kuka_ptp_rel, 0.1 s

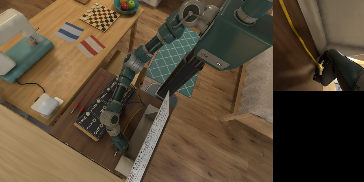R joints 32 24 -31 66 75 -53 -108, 641 -107 0, 58 7 -81, -11 99 0, 7, tips 17 30 106, 18 60 107, 7 43 74, -10 40 66, -21 39 59. Torso joints 765. Base. Camera 616 -125 796, -38 -10 -92, -55 83 13

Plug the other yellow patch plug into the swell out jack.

GRIP(1.8)
SET_thumb({thumb_x 0.9, thumb_y 1.2, thumb_z 0.1})
SET_index({index_x 1.1, index_y -0.9, index_z 0.2})
